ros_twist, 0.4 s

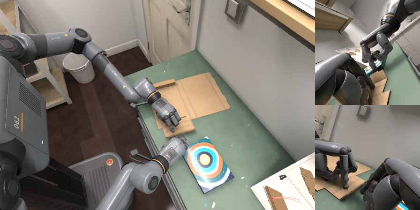R 535 -145 28, 39 43 -81, 86 15 49, 0, tips 24 44 81, 24 48 124, 6 44 75, -13 40 67. L 546 -82 13, 22 -59 -77, -25 73 -63, 0, tips 23 -44 81, 23 -47 124, 6 -44 75, -13 -40 67. Base. Camera 402 -411 756, 14 53 -84, 93 -36 -6

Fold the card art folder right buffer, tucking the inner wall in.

right_twist: {linear: {x: -0.001, y: 0.011, z: 0.009}, angular: {x: 0.06, y: 0.00, z: 0.00}}
right_gripper: {position: 0.000}
right_thumb: {thumb_x: 0.000, thumb_y: 0.000, thumb_z: 0.000}
right_index: {index_x: 0.000, index_y: 0.000, index_z: 0.000}
right_middle: {middle_x: 0.000, middle_y: 0.000, middle_z: 0.000}
right_ring: {ring_x: 0.000, ring_y: 0.000, ring_z: 0.000}
left_twist: {linear: {x: 0.004, y: 0.056, z: 0.017}, angular: {x: 0.00, y: 0.00, z: 0.00}}
left_gripper: {position: 0.000}
left_thumb: {thumb_x: 0.000, thumb_y: 0.000, thumb_z: 0.000}
left_index: {index_x: 0.001, index_y: -0.007, index_z: 0.002}
left_middle: {middle_x: 0.000, middle_y: 0.000, middle_z: 0.000}
left_ring: {ring_x: 0.000, ring_y: 0.000, ring_z: 0.000}
cmd_vel: {linear: {x: 0.000, y: 0.000}, angular: {z: -0.002}}
